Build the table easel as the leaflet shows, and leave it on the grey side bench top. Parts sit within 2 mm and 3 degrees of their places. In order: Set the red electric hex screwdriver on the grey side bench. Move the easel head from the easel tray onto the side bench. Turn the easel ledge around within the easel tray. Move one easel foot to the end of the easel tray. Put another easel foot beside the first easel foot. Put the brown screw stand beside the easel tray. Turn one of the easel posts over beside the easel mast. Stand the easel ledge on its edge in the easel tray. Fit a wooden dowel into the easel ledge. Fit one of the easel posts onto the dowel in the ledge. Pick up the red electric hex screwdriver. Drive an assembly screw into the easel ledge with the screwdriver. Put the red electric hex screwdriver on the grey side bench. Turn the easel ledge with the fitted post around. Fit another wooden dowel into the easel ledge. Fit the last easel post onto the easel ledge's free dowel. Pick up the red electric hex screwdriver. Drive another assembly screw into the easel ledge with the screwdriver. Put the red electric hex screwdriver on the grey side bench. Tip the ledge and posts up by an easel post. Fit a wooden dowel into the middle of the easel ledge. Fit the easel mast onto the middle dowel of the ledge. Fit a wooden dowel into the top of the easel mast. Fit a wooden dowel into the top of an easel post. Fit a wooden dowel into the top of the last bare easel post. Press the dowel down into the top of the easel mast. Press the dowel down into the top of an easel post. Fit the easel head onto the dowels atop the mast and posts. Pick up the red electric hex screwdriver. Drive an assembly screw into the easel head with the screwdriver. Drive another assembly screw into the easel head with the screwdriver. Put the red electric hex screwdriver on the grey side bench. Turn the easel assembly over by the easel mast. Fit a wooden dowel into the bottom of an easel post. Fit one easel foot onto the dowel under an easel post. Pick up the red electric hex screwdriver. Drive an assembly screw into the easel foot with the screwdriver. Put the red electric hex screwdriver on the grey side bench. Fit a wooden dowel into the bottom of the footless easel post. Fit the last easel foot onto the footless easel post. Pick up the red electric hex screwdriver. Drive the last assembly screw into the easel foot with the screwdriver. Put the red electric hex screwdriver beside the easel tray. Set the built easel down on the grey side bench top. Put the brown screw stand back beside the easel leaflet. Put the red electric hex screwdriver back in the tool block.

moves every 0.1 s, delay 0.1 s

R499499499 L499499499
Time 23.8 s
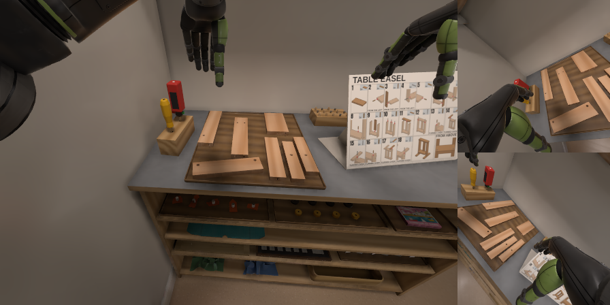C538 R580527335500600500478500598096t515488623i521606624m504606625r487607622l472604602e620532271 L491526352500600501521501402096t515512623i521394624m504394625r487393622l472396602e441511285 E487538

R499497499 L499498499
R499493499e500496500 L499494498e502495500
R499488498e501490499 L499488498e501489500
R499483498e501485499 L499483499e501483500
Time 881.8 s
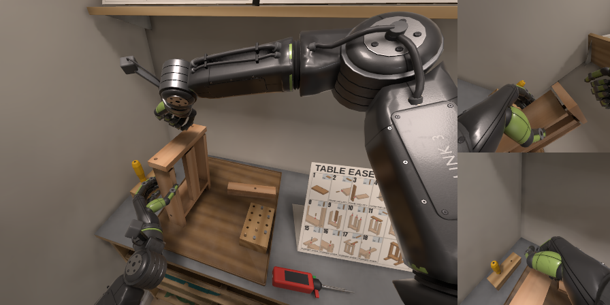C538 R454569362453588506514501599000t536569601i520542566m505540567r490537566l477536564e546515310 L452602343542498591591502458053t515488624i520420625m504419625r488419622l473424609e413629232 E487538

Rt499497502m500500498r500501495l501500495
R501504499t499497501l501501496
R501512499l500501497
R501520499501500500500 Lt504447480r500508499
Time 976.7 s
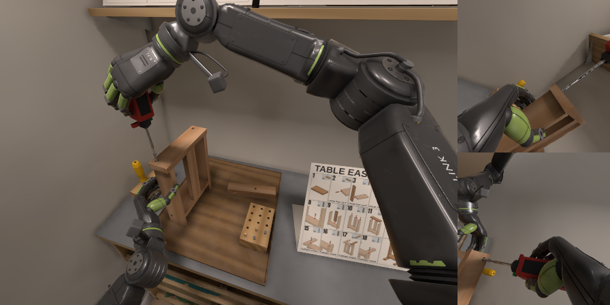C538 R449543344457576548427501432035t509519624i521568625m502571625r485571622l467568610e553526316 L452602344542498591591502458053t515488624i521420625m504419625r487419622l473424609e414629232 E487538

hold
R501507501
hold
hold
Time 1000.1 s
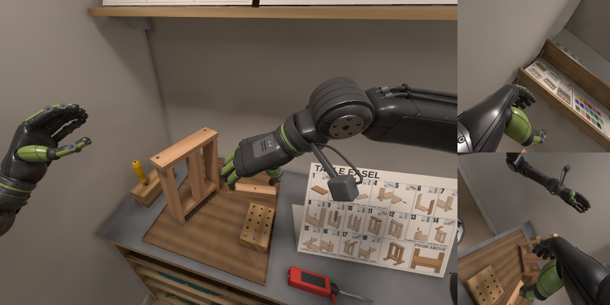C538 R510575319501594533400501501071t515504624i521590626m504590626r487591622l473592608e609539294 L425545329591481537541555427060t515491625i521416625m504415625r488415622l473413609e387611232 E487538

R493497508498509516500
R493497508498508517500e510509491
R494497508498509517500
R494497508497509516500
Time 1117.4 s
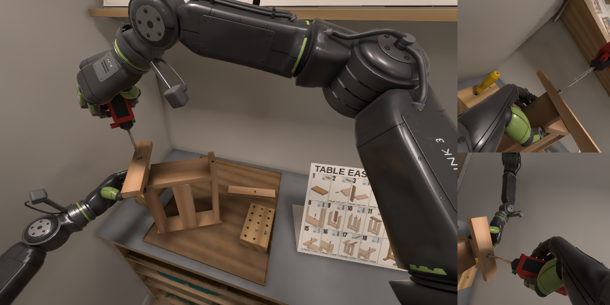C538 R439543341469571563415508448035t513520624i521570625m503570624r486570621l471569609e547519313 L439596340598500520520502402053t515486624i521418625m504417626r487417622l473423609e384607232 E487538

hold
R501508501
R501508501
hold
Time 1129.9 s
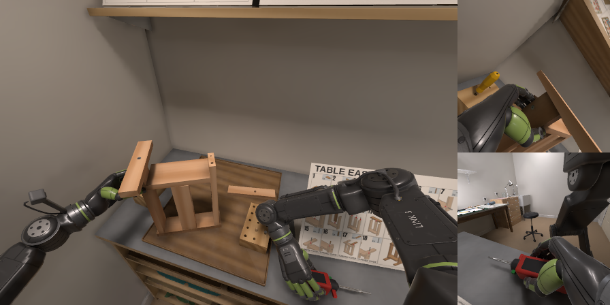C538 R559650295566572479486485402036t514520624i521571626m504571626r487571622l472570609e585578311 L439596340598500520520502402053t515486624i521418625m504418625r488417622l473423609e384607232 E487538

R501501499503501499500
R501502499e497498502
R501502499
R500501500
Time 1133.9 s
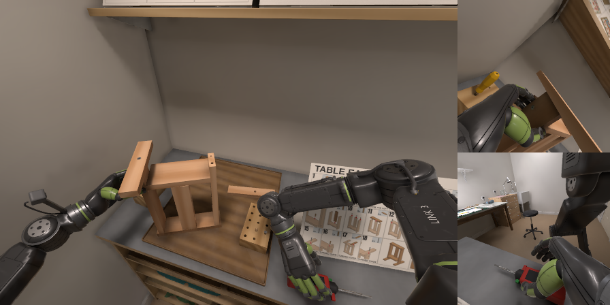C538 R560640295567572482485489402058t515510624i521583625m504584625r488584622l473586609e589571311 L439596340598500520520502402053t516486624i521418625m504418625r488418622l473423609e384608232 E487538

Rt500499501i500502501
Rt500493501i501508501m501505500r500490498l500497500
Rt500485501i502516501m502513501r500472486l503478498
Rt500482498i502515499m502519500r502460463l506457480
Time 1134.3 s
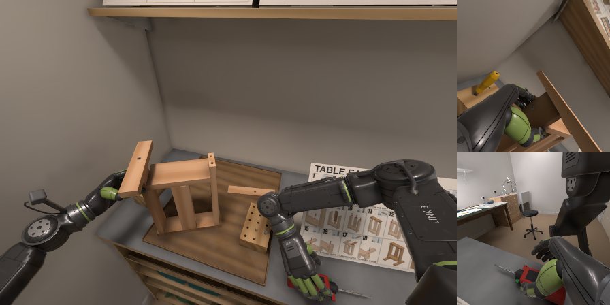C538 R560640295567572482485489402068t515505625i522590627m504587626r488577620l473583609e589571311 L439596340598500520520502402053t516486624i521418625m504418625r488418622l473423609e384608232 E487538

Rt500486497i501512497m502517499r503470453l506460459
Rt500492498i501506498r502487466l502480459
Rl501497475
Rl501500492
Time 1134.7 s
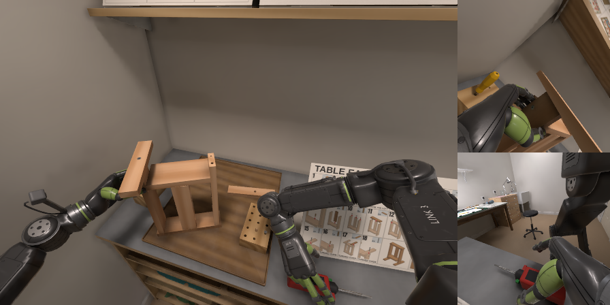C538 R560640295567572482485489402096t515488623i523602626m506606625r490540571l479538567e589571311 L439596340598500520520502402053t516486624i521418625m504418625r488418622l473423609e384608232 E487538

Rr500501496l500500495
Rt500502501i500499500m500497500l500501497
R497496503502503502500t500512501i500489500m500487500
R491492508505508504500t500512501m500487500
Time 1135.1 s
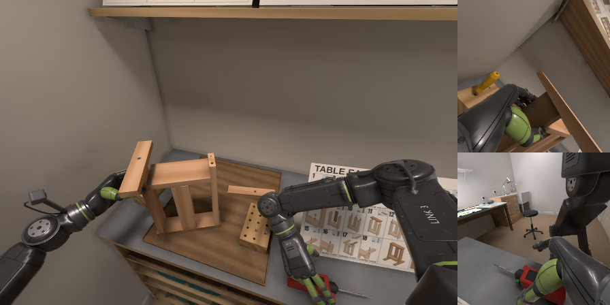C538 R559640295567572482484489402096t515489623i524601626m506604625r490540567l479539560e589571311 L439596340598500520520502402053t516486624i521418625m504418625r488418622l473423609e384608232 E487538

R487489511507512506500t500513501i500493499m500487500 Lt505448479
R485488513508513508500i500491499m500488500e509487497
R484488513508514508500t500505499i500488500m500488500
R483487513508514508500t500509499i500488500m500488500
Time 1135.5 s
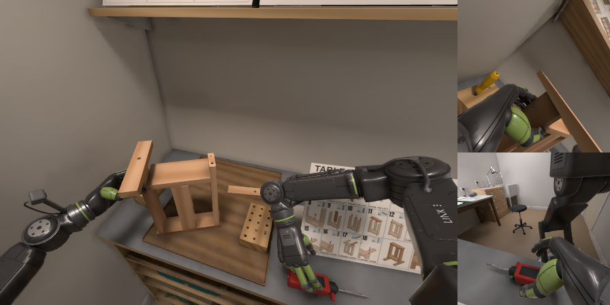C538 R553635300556580479468497405067t515504625i524587625m506586625r490540566l479539560e593566309 L439596340598500520520502402053t515486624i521418625m504418625r488418622l473423609e384608232 E487538

R484488514508514508500t500510499i500488500m500488500
R485489514508514508500t500510500i500488500m500488500
R484491514508514508500t500511500i500488500m500488500
R483493515508514508500t500511500i500488500m500488500
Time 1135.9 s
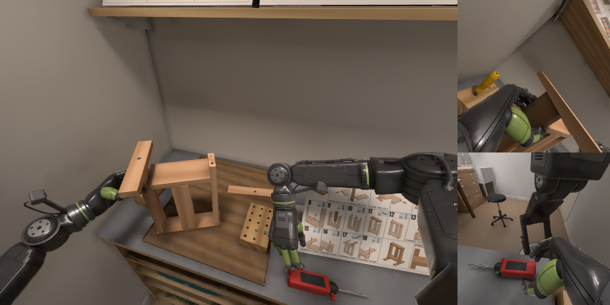C538 R545631307541589478448503414040t515515624i524571625m506570625r490540566l479539560e597563307 L439596340598500520520502402053t515486624i521418625m504418625r488418622l473423609e384608232 E487538

R483495516508514507500t500510500i500494500m500495500
R483497517508514508500t500510500i500495500m500496500
R483499518508513508500t500503500e503497498
R483501518508513508500t502517495i499489497m499489496r500500498l500500499
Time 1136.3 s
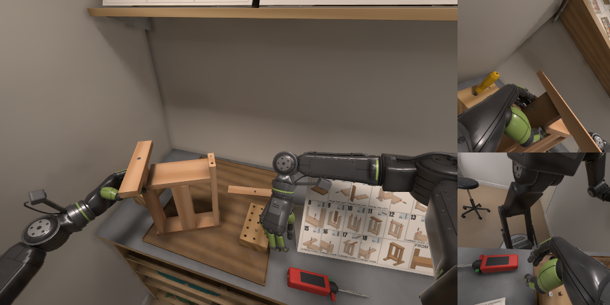C538 R537630314526595482431506428018t515528624i524561626m506562625r490540566l479539560e599562305 L439596340598500520520502402053t515486624i521418625m504418625r488418622l473423609e384608232 E487538

R482502519508514508500t500504500i500499500m500499500r500500499l501500500
R482504519508514508500t500501501
R482504519509514508500t501512496i499496498m500496498r500500499l500500499
R482504519509513507500t500499500i500502500m500502500r500500501l500500501
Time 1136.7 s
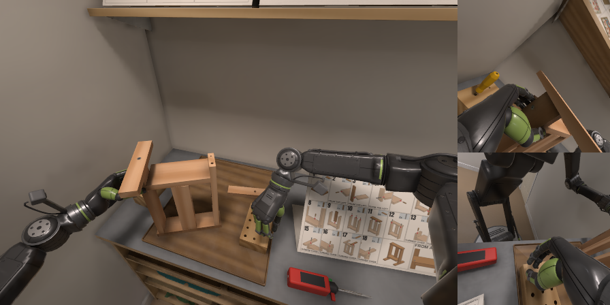C538 R528631323512599490417504445009t515534624i524558625m506559625r490540565l479539559e601564304 L439596340598500520520502402053t515486624i521418625m504418625r488418622l473423609e384608232 E487538

R486505515507512507500t499496501m500503501l500500501
R491507509506510506500t499492503
R496507503505507504500
R499506500503504503500
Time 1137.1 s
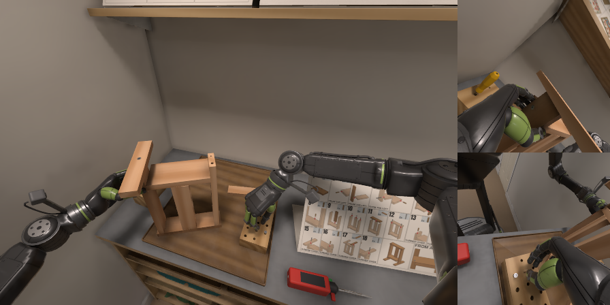C538 R522634330502600499408501460011t515534624i524560625m506560625r490540566l479539560e602566303 L439596340598500520520502402053t515486624i521418625m504418625r488418622l473423609e384608232 E487538

hold
hold
hold
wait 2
Lt504449479
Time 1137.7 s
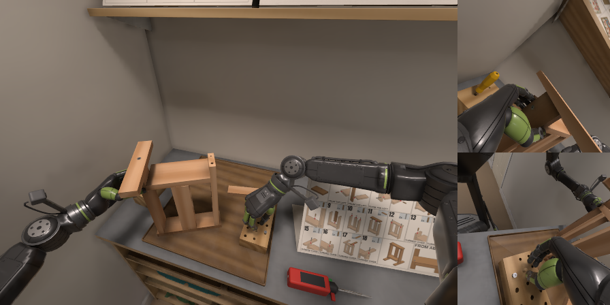C538 R522636330500600500407500462012t515533625i524560625m506560625r490540566l479539560e603566302 L439596340598500520520502402053t515486624i521418625m504418625r488418622l473423609e384608232 E487538

R501503499
R501509500e499501501
R501513501e496502503
R501512501
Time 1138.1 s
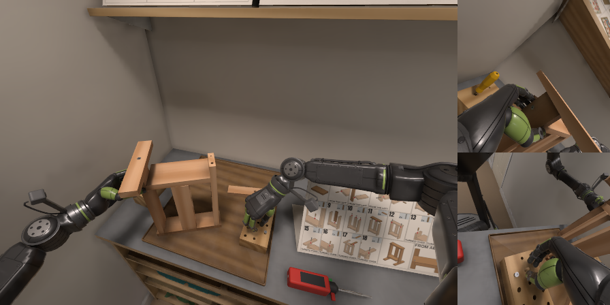C538 R522639330500600500407500462012t515533625i524560625m506560625r490540566l479539560e602567303 L439596340598500520520502402053t515486624i521418625m504418625r488418622l473423609e384607232 E487538

R500510499
R500507499
R501503499
hold
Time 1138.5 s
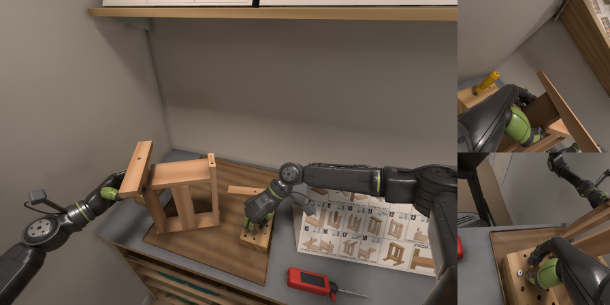C538 R522643330500600500408500462012t515533625i524560625m506560625r490540566l479539560e601569303 L439596340598500520520502402053t515486624i521418625m504418625r488418622l473423609e384608232 E487538

hold
Rt500506500i500496500m500496500
Rm500495500
Rt500506500i500495500m500495500
Rt500505500i500495500m500495500
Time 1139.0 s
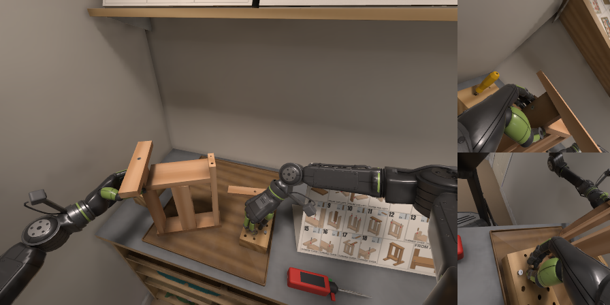C538 R522643330500600500408500462003t515538625i524557625m506556625r490540566l479539560e601569303 L439596340598500520520502402053t515486624i521418625m504418625r488418622l473423609e384608232 E487538

Rt500505500i500495500m500495500
Rt500503499i500499500m500499500l500500499
Rt500505498i499499499m500500499r500500498l500500498
Rr500500497l500500497
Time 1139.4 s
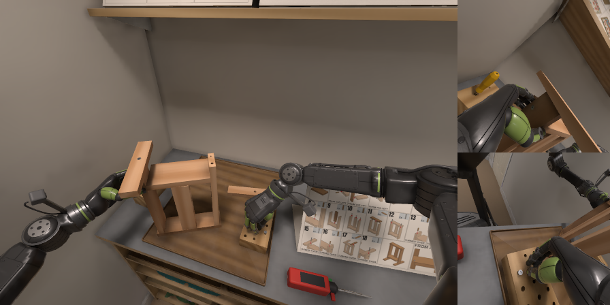C538 R522643330500600500407500462000t515540625i524554626m506554626r490540566l479539560e601569303 L439596340598500520520502402053t515486624i521418625m504418625r488418622l473423609e384608232 E487538

Rt500506499i499497499m500497499r500500497
Rr500500497l500501498
hold
hold
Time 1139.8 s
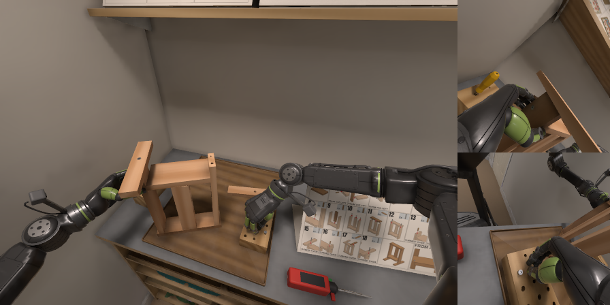C538 R522643330500600500407500462000t515541625i524555626m506554626r490540562l478540556e601569303 L439596340598500520520502402053t515486624i521418625m504418625r488418622l473423609e384608232 E487538

R500495499
R500489500
R500485500
R500484499
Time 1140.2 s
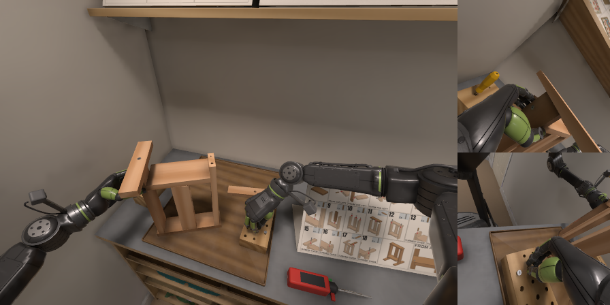C538 R522640331500600500407500462000t515541625i524555626m506554626r490540562l478540556e602567303 L439596340598500520520502402053t515486624i521418625m504418625r488418622l473423609e384608232 E487538

R499481499500501500500
R499478499500503500500
R499472499500505500500
R498465499500507500500
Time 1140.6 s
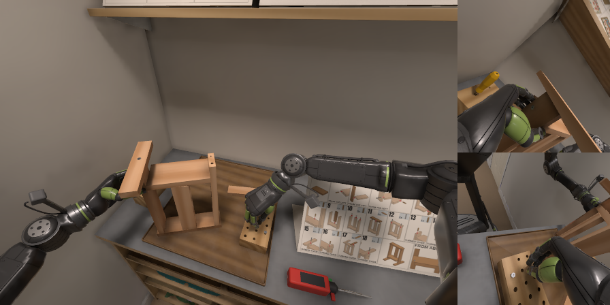C538 R521632330500600500406500465000t515541625i524555626m506553626r490540562l478540556e604564301 L439596340598500520520502402053t515486624i521418625m504418625r488418622l473423609e384608232 E487538

R497456499500509500500e508480495
R496450498500511501500e507478494
R495446498500512501500e506480494
R495446499500512500500e503480496
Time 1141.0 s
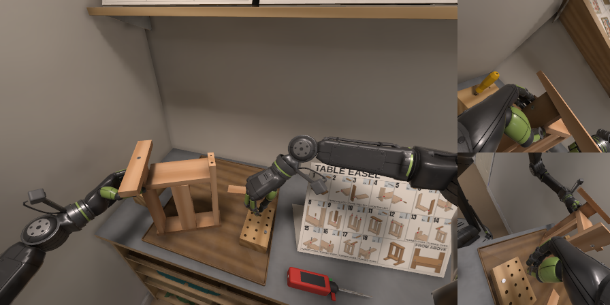C538 R520612330500600501402500479000t515541625i524555626m506553626r490540562l478540556e607555299 L439596340598500520520502402053t515486624i521418625m504418625r488418622l473423609e384607232 E487538

R493447500499512500500e499479499
R490448502499512500500
R484448505500511500500
R480450507500511500500
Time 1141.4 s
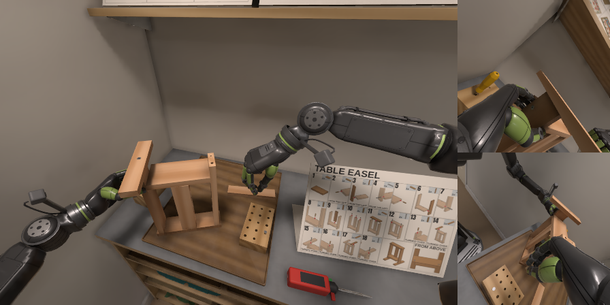C538 R516589331500600500400500497000t515541625i524555626m506553626r490540562l478540556e605546299 L438596340598500520520502402053t515486624i521418625m504418625r488418622l473423609e384607232 E487538

R477452508500511500500
R474455510500511501500e477474512
R466467513500511501500e471474514
R459480515501511500500
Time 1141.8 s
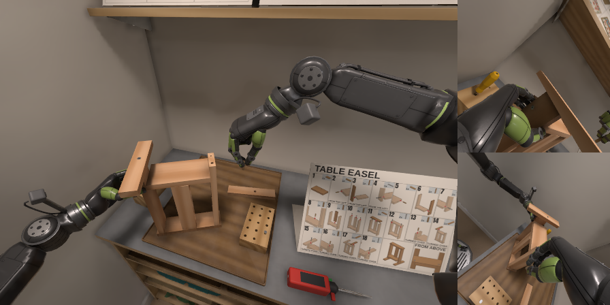C538 R505569335500600500401500514000t515541625i524555626m506553626r490540562l478540556e595535305 L439596340598500520520502402053t515486624i521418625m504418625r488418622l473423609e384608232 E487538

R461495515501509500500
R466504513500506500500
R479511508500503500500
R491514503
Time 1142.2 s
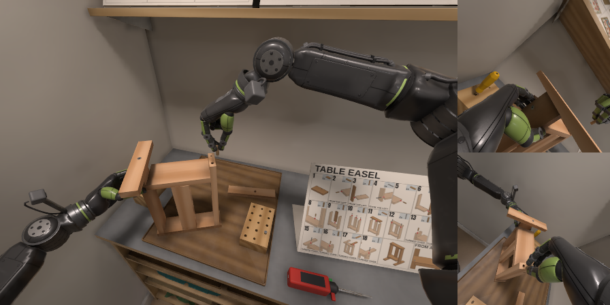C538 R489568342501600500403501525000t515541625i524555626m506553626r490540562l478540556e583532311 L439596340598500520520502402053t515486624i521418625m504418625r488418622l473423609e384608232 E487538

R499512500501501501500
R501508499
hold
hold
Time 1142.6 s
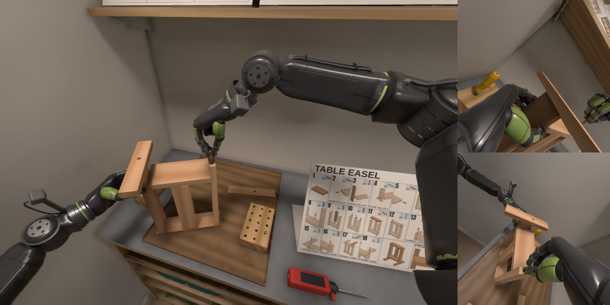C538 R488573342500600500404500527000t515541625i524555626m506553626r490540562l478540556e582533312 L439596339598500520520502402053t515486624i521418625m504418625r488418622l473423609e384607232 E487538

R501499499
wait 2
R502502500499500500500
R502504501
R502504501499500500500
